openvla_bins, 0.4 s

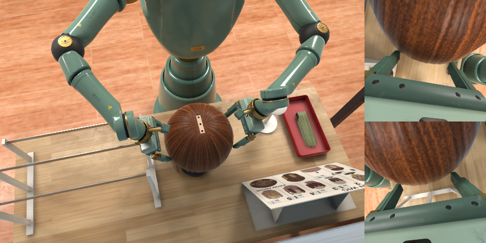R -60 72 998, 47 29 83, 20 89 -42, 110. L 173 29 1019, -48 47 74, -21 -88 43, 110. Base. Camera 1205, 0 -43 -90

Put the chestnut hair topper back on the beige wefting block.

122 128 127 128 128 128 255 135 127 128 128 128 128 255 128 128 128
